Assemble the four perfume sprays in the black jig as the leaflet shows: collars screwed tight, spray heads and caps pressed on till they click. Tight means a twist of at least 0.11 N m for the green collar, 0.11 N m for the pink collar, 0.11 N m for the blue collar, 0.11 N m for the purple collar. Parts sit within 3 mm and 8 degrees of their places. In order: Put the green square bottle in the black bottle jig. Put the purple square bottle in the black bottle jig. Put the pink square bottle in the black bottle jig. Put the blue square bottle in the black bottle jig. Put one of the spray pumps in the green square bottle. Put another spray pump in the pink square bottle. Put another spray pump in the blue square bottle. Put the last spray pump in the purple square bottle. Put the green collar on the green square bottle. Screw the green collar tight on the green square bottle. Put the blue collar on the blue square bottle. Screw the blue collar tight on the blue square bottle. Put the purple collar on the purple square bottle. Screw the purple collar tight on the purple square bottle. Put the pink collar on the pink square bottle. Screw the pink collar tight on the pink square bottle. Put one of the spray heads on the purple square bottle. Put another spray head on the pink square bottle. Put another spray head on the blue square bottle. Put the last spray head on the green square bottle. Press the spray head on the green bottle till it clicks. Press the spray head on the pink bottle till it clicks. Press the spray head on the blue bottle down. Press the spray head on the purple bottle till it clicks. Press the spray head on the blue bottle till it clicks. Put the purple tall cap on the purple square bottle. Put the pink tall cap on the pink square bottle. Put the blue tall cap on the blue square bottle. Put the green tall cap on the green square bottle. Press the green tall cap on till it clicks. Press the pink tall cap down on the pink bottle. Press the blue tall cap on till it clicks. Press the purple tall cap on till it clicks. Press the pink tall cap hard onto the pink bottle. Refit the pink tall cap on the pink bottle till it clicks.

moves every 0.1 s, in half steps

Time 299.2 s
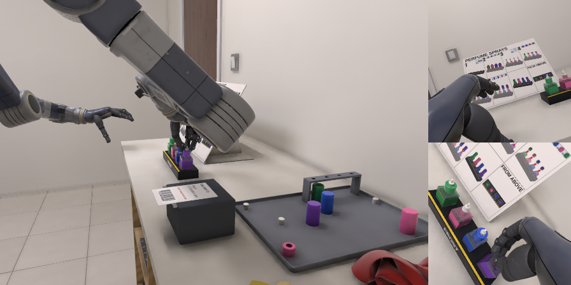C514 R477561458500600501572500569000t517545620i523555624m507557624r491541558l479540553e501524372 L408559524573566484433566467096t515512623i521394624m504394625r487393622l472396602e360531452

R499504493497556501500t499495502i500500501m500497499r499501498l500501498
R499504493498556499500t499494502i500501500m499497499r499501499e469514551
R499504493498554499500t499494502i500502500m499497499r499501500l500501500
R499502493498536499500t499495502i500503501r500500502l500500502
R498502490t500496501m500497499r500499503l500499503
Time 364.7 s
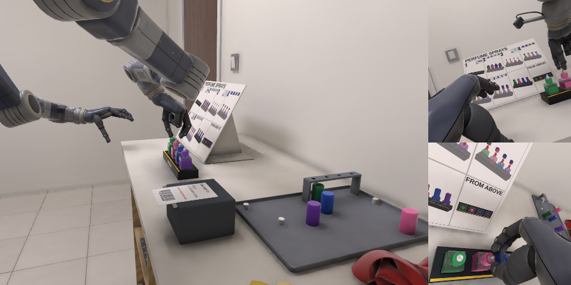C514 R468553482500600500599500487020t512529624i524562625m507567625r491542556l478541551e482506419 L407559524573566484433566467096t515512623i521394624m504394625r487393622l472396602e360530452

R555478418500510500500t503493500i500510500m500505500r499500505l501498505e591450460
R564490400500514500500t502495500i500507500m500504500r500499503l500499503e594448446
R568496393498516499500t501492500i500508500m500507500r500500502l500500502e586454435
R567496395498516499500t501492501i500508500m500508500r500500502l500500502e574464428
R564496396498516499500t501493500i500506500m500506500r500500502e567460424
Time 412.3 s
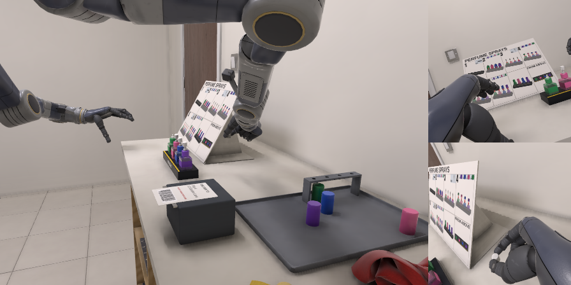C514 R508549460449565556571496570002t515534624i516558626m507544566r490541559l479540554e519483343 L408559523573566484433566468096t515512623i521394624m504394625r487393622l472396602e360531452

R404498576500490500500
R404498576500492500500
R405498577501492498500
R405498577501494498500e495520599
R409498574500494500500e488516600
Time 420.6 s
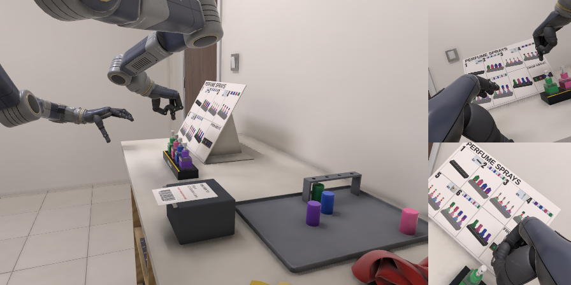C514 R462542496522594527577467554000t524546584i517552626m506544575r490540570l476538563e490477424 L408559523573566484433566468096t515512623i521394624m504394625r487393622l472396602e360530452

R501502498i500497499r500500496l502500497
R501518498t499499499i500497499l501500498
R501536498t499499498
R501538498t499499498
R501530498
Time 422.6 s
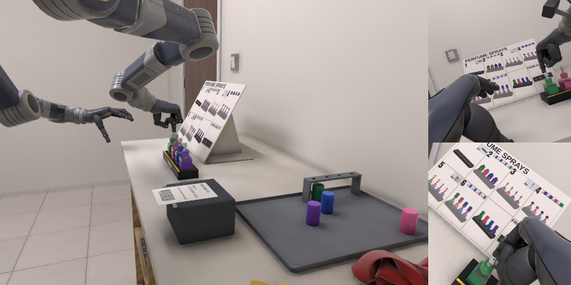C514 R463554497522593528577465553000t522544580i517552626m506544574r490540566l478539560e487484424 L407559523573566484433566468096t515512623i521394624m504394625r487393622l472396602e360530452

Ri501495498
R501516494i501493498
R501506494i501494498
R499494493496500503500i501496499
R498480495i501493498
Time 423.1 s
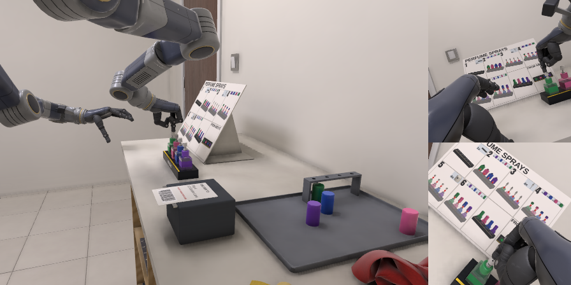C514 R463553496522594527577467554000t522544580i517548625m506544574r490540566l478539560e488483424 L408559524573566484433566467096t515512623i521394624m504394625r487393622l472396602e360530452

R497470496i501494498
R499480497i500499500
R500502496i499503501e496498503
R502514496i500502501e494504503
R501512498e494506503
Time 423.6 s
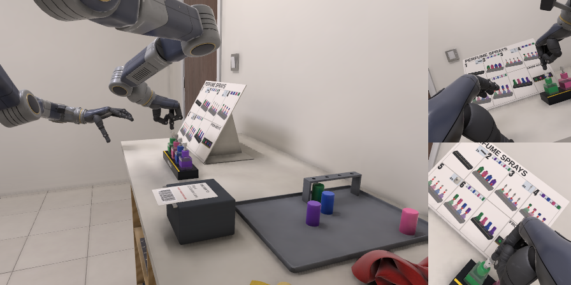C514 R463551496521594527578467554000t521544580i517546624m506544574r490540566l478539560e488482424 L408559523573566484433566468096t515512623i521394624m504394625r487393622l472396602e360530452

R501510498i500502501
R499508497
R499508497
R499510497
R499512497
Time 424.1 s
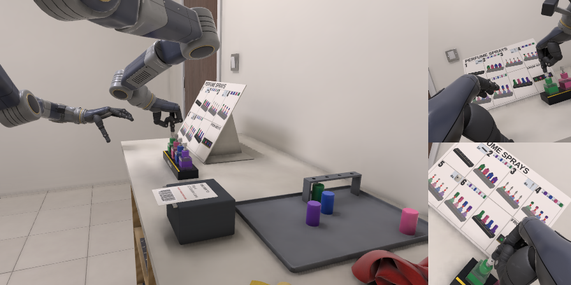C514 R463553496522594527578467554000t521544580i518548625m506544574r490540566l478539560e488483424 L408559523573566484433566468096t515512623i521394624m504394625r487393622l472396602e360530452

R499516497i499500500
R500520496
R500522496
R500522496
hold
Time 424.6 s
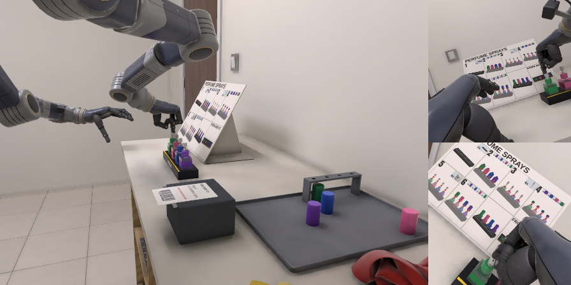C514 R463554497522593528577466553000t521544580i517549625m506544574r490540566l478539560e487484424 L407559523573566484433567468096t515512623i521394624m504394625r487393622l472396602e360530452

hold
hold
hold
Ri500498499
R501518494
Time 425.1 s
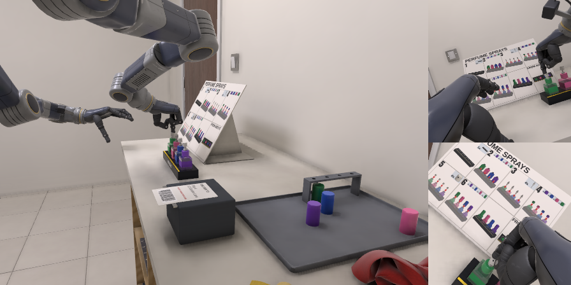C514 R463554497522593528577466553000t521544580i517549625m506544574r490540566l478539560e487485424 L407559523573566484433567468096t515512623i521394624m504394625r487393622l472396602e360530452

R501504494
R500488491
R506472480i501496499e514478494
R511462465e524468488
R519472447i500500501
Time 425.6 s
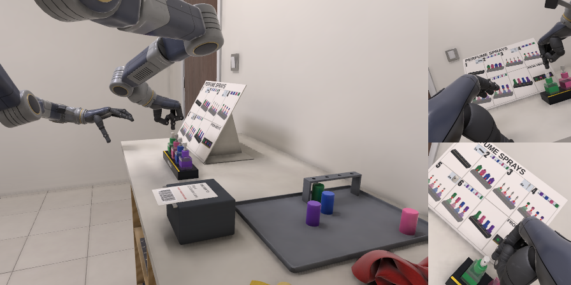C514 R464549493521594527578467554000t521544580i518546624m506544574r490540566l478539560e491480422 L408559524573566484433566467096t515512623i521394624m504394625r487393622l472396602e360531452

R522490437
R518508448
R512516468
R506516485
R501512494
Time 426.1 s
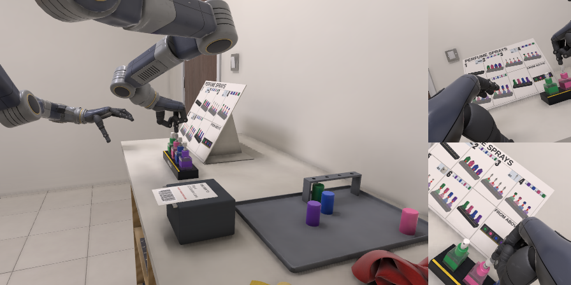C514 R468551482521594527578467554000t521544580i518547624m506544574r490540566l478539560e497481417 L408559523573566484433566468096t515512623i521394624m504394625r487393622l472396602e360531452

R499510497
R499510497
R499510497i500501500
R499512497
R499514497i499501500
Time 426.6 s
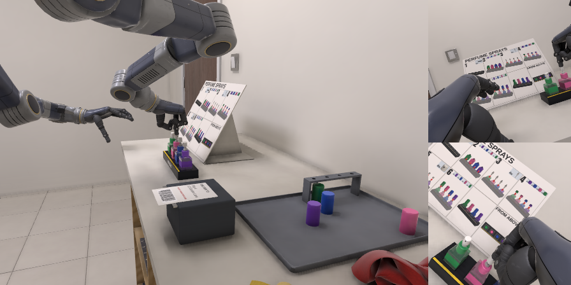C514 R468553482522594527578467554000t521544580i518547624m506544574r490540566l478539560e497482417 L408559523573566484433566468096t515512623i521394624m504394625r487393622l472396602e360531452

R497516496i499501500e493504505
R497518496
R499516497
hold
hold
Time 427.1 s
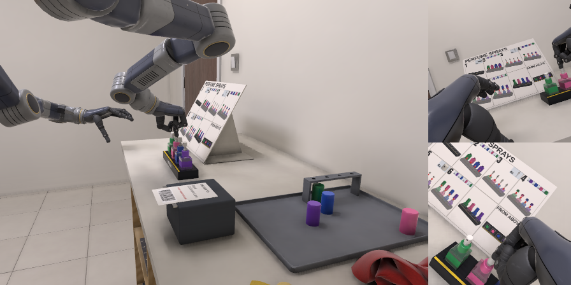C514 R468554483522594528577466553000t521544580i517547624m506544574r490540566l478539560e496483418 L407559523573566484433566468096t515512623i521394624m504394625r487393622l472396602e360530452

Ri500502501
hold
Ri499503501
R500514496
Ri499500500
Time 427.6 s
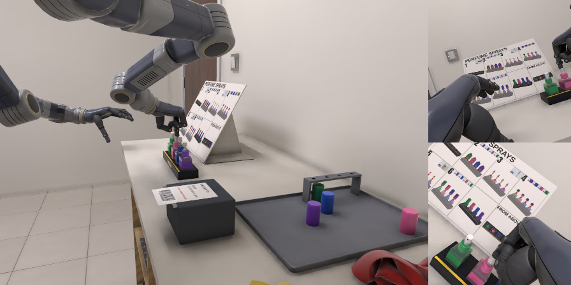C514 R468554483522594528577466553000t521544580i517550625m506544574r490540566l478539560e496483418 L407559523573566484433566468096t515512623i521394624m504394625r487393622l472396602e360530452

R500512496i500499500
R500502496
R501488494
R508474481i500498499
R511464465
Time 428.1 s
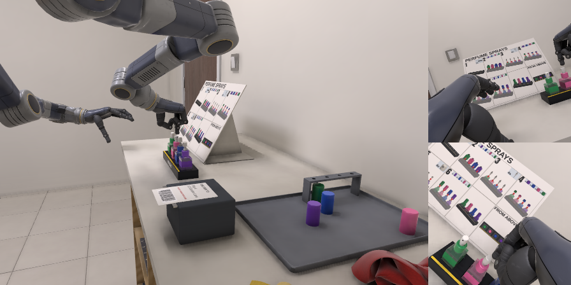C514 R469551480521594526578467554000t521544580i517548624m506544574r490540566l478539560e498481416 L408559524573566484433566467096t515512623i521394624m504394625r487393622l472396602e360530452

R516474448e526480476
R519490438i500499500e525484475
R515506449i500498500
R510516469i500499500
R505518487i500501500
